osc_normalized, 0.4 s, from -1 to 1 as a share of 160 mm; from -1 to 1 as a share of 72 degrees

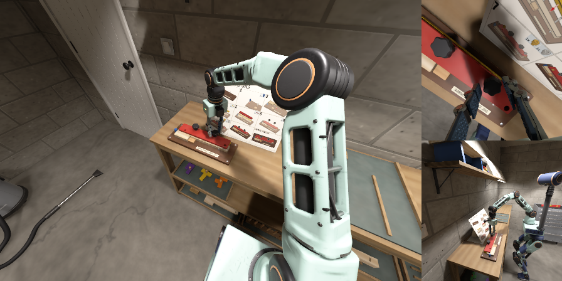R 467 384 90, 0 -1 -100, 81 -59 0, 48. Base. Camera -10 170 608, 59 30 -75, 45 -89 0

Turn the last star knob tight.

[0.001, 0.003, -0.001, 0.005, 0.002, 0.712, 0.31, 0.000, 0.000, 0.000]
